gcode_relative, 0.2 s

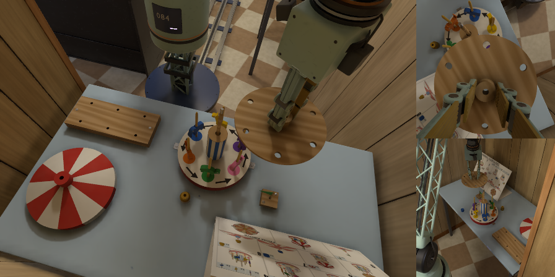R 664 474 319, 1 2 -100, -83 56 0, 37. Camera 994 367 733, -48 -8 -88, -25 97 5

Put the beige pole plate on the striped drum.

G91 G1 X-2.9 Y-49.2 Z20.5 A-0.1 B0.0 C-0.7 S26.9
